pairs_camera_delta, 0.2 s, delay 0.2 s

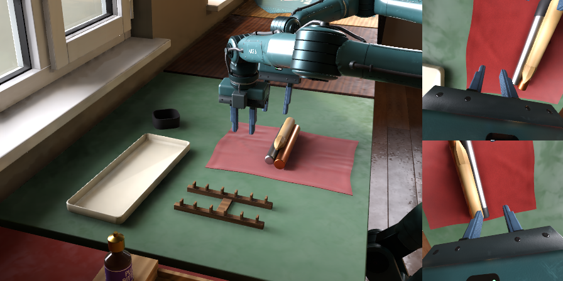R 172 -87 1318, -10 97 23, -95 -16 28, 44. L 80 -33 1220, 3 84 54, 94 15 -30, 32. Base. Camera 1380, 2 -89 -46

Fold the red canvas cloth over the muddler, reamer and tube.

R: position x=-82 y=+4 z=+5 rotation rx=+9.7 ry=+1.9 rz=-3.5 grip=-12 | L: position x=-66 y=+12 z=-15 rotation rx=-5.3 ry=-0.7 rz=+1.1
